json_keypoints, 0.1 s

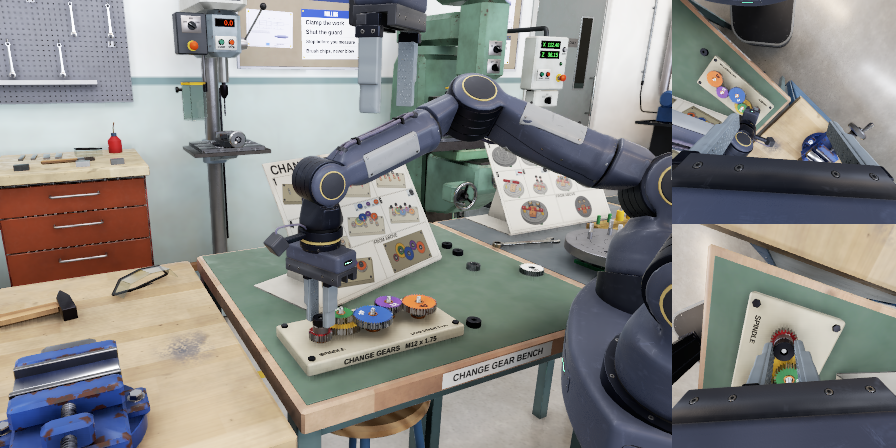R 543 84 65, 0 0 -100, 96 -28 0, 25. L 402 194 417, 0 0 -100, 0 100 0, 110. Base. Camera 206 764 449, 40 -87 -29, -91 -42 1
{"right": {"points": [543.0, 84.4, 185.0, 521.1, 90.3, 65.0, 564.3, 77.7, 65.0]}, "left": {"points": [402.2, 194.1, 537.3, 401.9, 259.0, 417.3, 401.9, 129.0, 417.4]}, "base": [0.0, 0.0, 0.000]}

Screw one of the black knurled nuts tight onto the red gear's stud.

{"right": {"points": [543.6, 84.6, 185.2, 516.8, 92.3, 65.3, 569.2, 75.9, 65.1]}, "left": {"points": [402.3, 194.0, 537.3, 401.9, 259.0, 417.3, 402.0, 129.0, 417.3]}, "base": [0.1, 0.0, 0.000]}
